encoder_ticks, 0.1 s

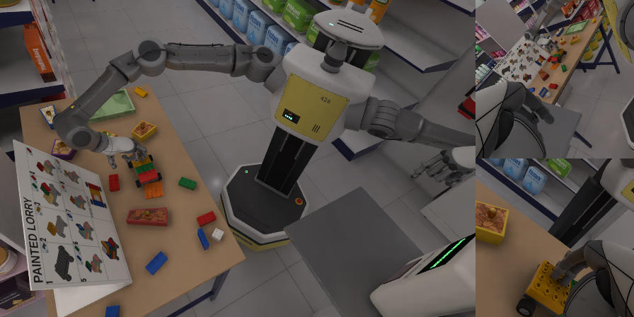R joints 76 68 -104 52 -48 102 22, 558 -478 68, -3 1 -100, -86 50 3, 80, tips 11 2 134, 26 99 135, 7 98 135, -11 44 71. L joints -35 86 88 131 145 -94 -16, 268 400 378, 0 0 -100, -42 91 0, 55, tips 11 -2 134, 16 -100 136, 7 -47 80, -11 -44 71. Torso joints 616. Base. Camera 923 55 867, -60 -20 -77, -49 86 16
2913,2819,869,2642,1496,3210,2295,80,11,2,134,26,99,135,7,98,135,-11,44,71,1651,3027,3053,3538,3698,983,1866,55,11,-2,134,16,-100,136,7,-47,80,-11,-44,71,616,0,0,2048

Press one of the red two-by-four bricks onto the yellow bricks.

2898,2819,869,2652,1489,3174,2292,81,11,2,134,25,100,135,7,100,136,-11,44,70,1651,3034,3053,3536,3698,986,1869,55,10,-3,134,16,-100,136,7,-47,80,-11,-44,70,615,0,0,2048
